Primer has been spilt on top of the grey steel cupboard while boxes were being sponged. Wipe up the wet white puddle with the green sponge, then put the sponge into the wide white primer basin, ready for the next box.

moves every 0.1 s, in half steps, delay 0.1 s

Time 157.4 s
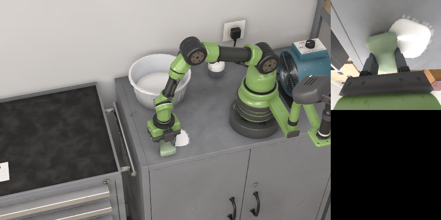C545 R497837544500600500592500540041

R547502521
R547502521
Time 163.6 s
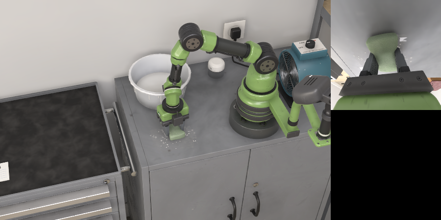C545 R501838560501600500592499540041

R397500425
R444500412
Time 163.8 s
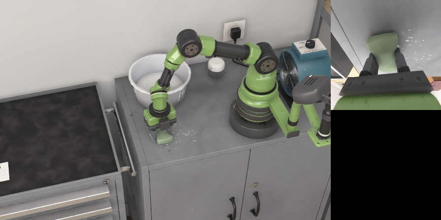C545 R493838556501600500592499540041

R495500407
R550500432
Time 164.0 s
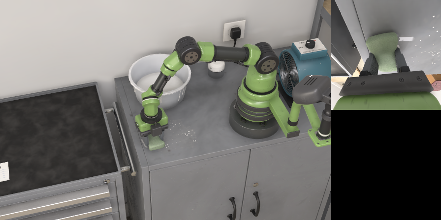C545 R486838548501600501592499540041

R589500469
R617502511
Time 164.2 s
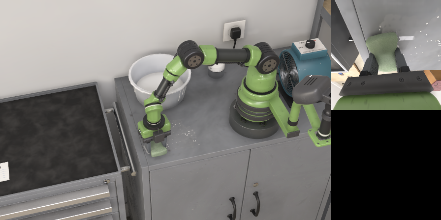C545 R490837542500600501592500540041

R629502538
R633500552
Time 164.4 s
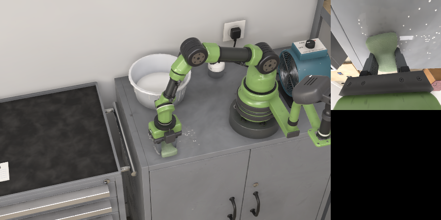C545 R497838542500600501592500540041

R628500559
R593500576
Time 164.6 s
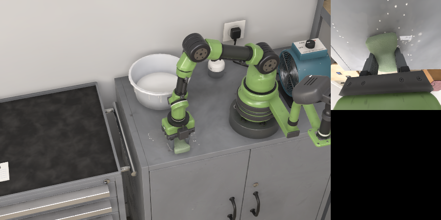C545 R510838547499600500592501540041

R548500591
R491500589
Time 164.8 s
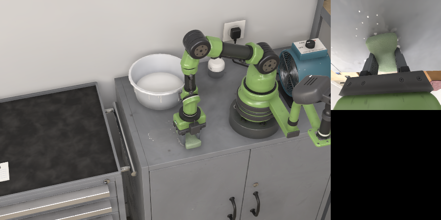C545 R518838553499600500592501540041

R447502571
R410502529
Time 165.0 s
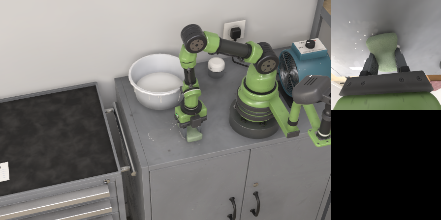C545 R517837560500600500592500540041

R386502489
R373500458
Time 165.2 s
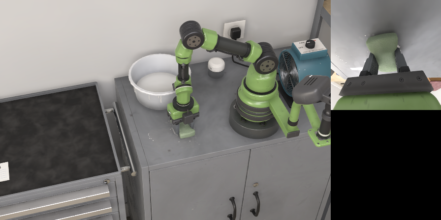C545 R510838562500600500592500540041

R370500448
R384500449
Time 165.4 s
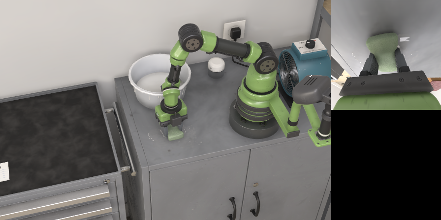C545 R500838559501600500592499540041

R407496458
R440474472
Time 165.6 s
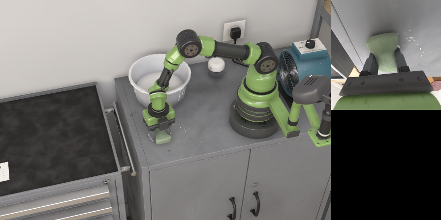C545 R490838555501600501592499540041

R467444486
R488410495
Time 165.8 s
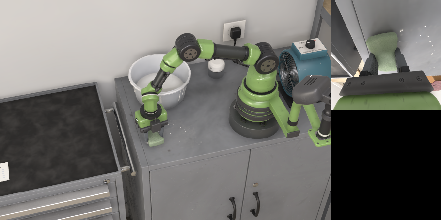C545 R485836553501600501592499540041

R496386498
R501374504
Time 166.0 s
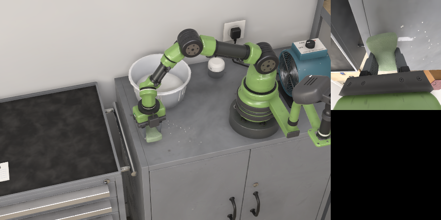C545 R484828553500600500592500540041

R502374514
R505394546
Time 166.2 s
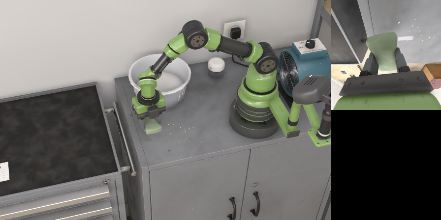C545 R484818553500600500592500540041

R508418577
R511450606
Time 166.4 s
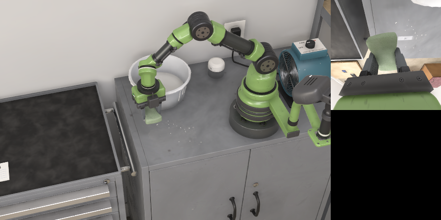C545 R485809556500600500592500540041

R513474617500500500500
R512492607
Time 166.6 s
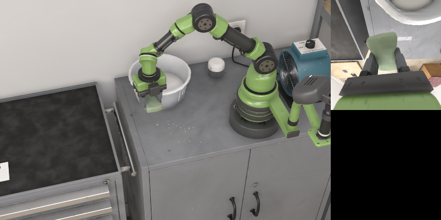C545 R485805565500600500592500540041

R511498587
R508500556
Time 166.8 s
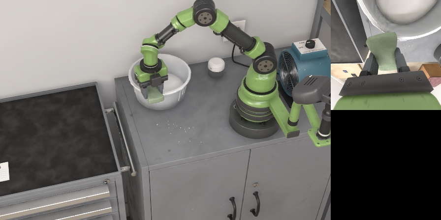C545 R486805573500600500592500540041

hold
hold
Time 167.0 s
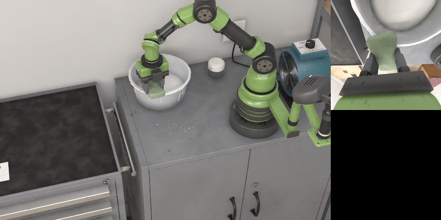C545 R487805578500600500592500540041

hold
hold
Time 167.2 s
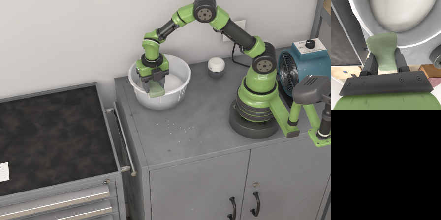C545 R487805579500600500592500540041

hold
R502500530
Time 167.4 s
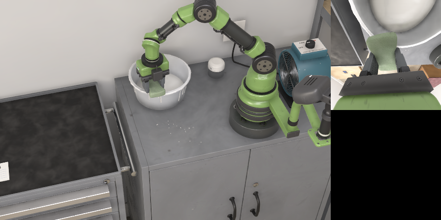C545 R487805579500600500592500540041

R505500561
R509500597
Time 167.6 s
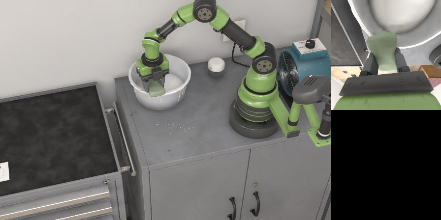C545 R487805581500600500592500540041

R512502616
R514510627
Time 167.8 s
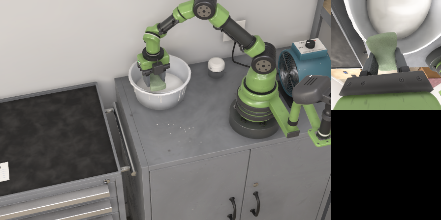C545 R488805588500600500592500540041

R515522626
R513550605
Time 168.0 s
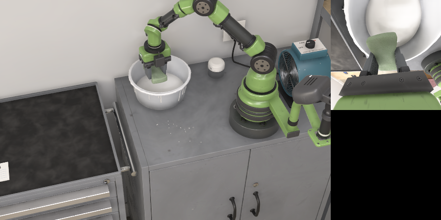C545 R489805599500600500592500540041

R509576576
R505598543
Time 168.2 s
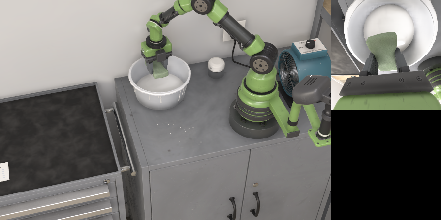C545 R490809607500600500592500540041

R502606521
R501594507
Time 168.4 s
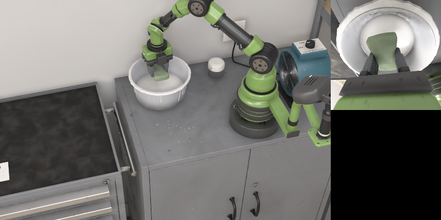C545 R490817611500600500592500540041

R501576502
R500560500
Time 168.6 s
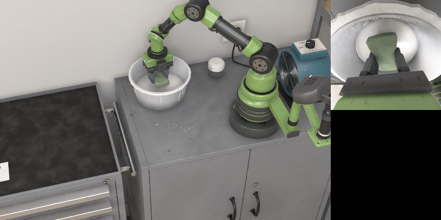C545 R490825611500600500592500540041

R500548500500500500524
R500532500
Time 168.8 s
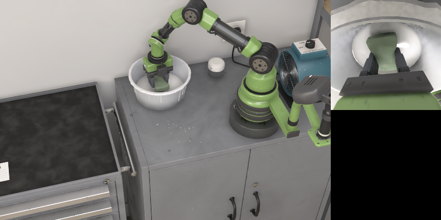C545 R490830611500600500592500540041

R500518500
hold
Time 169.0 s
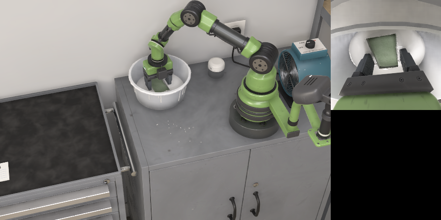C545 R491832611500600500592500540065

hold
hold
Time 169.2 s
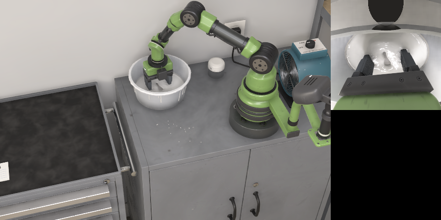C545 R491833611500600500592500540065

hold
hold
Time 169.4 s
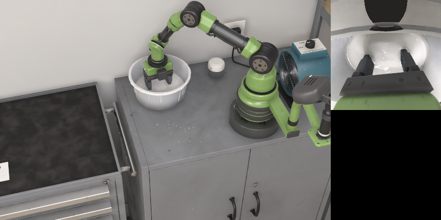C545 R490833611500600500592500540065

hold
R500472500500500500505
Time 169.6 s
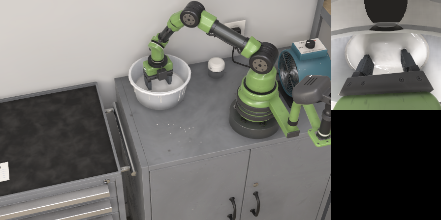C545 R490833611500600500592500540065

R500440500500500500513
R500404500
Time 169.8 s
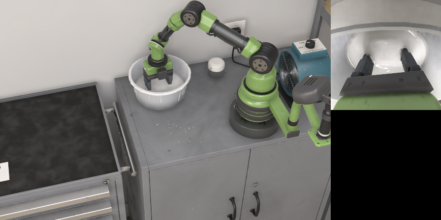C545 R490831611500600500592500540078

R500382500500500500510
R500370500
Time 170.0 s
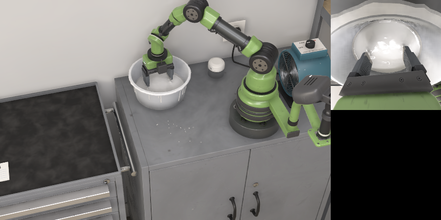C545 R490823611500600500592500540087

R500368500500500500506
R502384499
